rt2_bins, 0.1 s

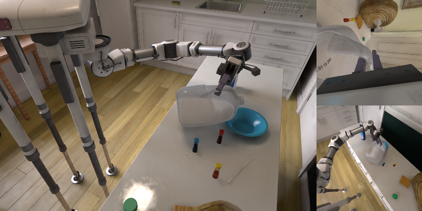R 665 -338 206, -70 -65 -29, -9 -32 94, 18. Camera 335 -873 623, 15 76 -63, 98 -21 -1

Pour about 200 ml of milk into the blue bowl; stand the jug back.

0 128 128 128 128 128 128 255
